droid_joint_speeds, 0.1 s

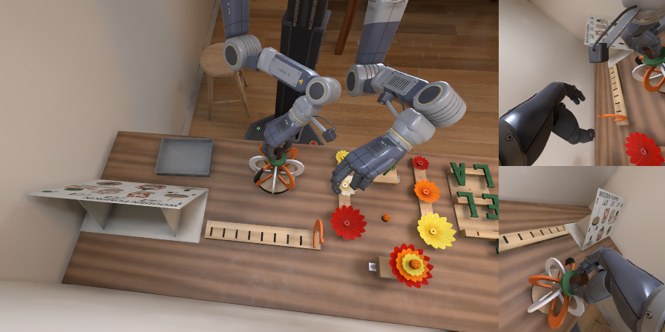R joints -35 39 -31 65 -17 -110 102, 444 71 186, -1 0 -100, 66 -75 0, 18, tips 16 30 124, 24 62 125, 6 64 125, -10 40 64, -21 39 58. L joints 21 27 5 97 40 -93 -71, 534 275 304, 36 5 -93, -58 79 -18, 63, tips 15 -8 124, 24 -85 126, 6 -86 125, -10 -40 66, -21 -39 59. Torso joints 755. Base. Camera 834 150 908, -39 -18 -90, -35 94 -4

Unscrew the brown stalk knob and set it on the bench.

[0.07, -0.08, -0.08, 0.11, -0.01, 0.12, -0.21, 0.96, 0.000, 0.000, 0.000, 0.000, -0.018, -0.007, 0.000, 0.000, 0.000, 0.000, 0.005, -0.017, 0.000, 0.000, 0.000, 0.00, 0.00, 0.00, 0.01, 0.00, 0.00, 0.00, 0.35, 0.000, 0.000, 0.000, 0.000, 0.000, 0.000, 0.000, 0.000, 0.000, 0.000, 0.000, 0.000, 0.000, 0.000, 0.000, 0.000, 0.000, 0.000, 0.00]
